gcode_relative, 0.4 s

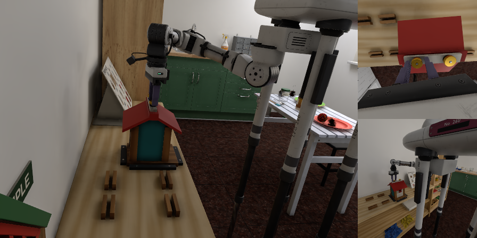R 663 67 245, 0 1 -100, 15 -99 -1, 36. Base. Camera 772 977 528, -21 -91 -35, -98 18 11

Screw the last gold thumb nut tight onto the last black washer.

G91 G1 X-0.1 Y0.0 Z0.4 A-0.3 B-0.2 C51.2 S35.8
